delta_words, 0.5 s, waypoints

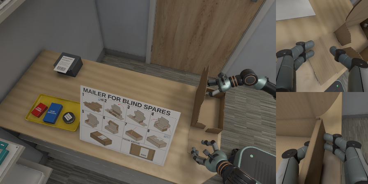R 374 877 567, -86 52 -2, 8 17 98, 5, tips 0 -12 143, 12 11 145, -12 10 144. L 288 832 237, -24 69 69, 69 -37 62, 33, tips 0 25 146, 12 -24 147, -12 -24 147. Base. Camera 905, 1 84 53, 100 -1 0

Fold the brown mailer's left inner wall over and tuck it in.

R right 1 down 6 tipaway 1 tipleft 2 close 5t500514493i500488495m500488495 L left 12 down 17 near 19 tipaway 5 ccw 19 tipright 9 close 5t500496500i500501500m500501500
